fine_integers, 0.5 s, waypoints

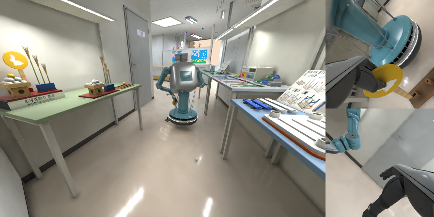R 538 -108 520, 18 35 -92, 42 82 39, 96, tips 15 -12 123, 21 105 124, 4 107 125. L 334 52 347, 8 -23 -97, 91 42 -3, 3, tips 15 -38 124, 20 -57 125, 5 -56 125. Base. Camera -1721 593 1036, 92 -14 -37, -15 -99 -1
53796,-10761,52010,6955,29073,5939,9600,1528,-1247,12287,2106,10491,12450,357,10655,12492,33375,5218,34744,15716,24820,-2268,345,1463,-3803,12429,2010,-5671,12511,460,-5626,12525,0,0,0

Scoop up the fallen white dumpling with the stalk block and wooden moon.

53811,-10766,52005,6955,29073,5938,9600,1527,-1212,12338,2103,10560,12424,362,10659,12487,33333,5297,39415,15721,24823,-2274,0,1636,-5971,11543,1979,-4528,12083,497,-4810,12181,2,-1,1
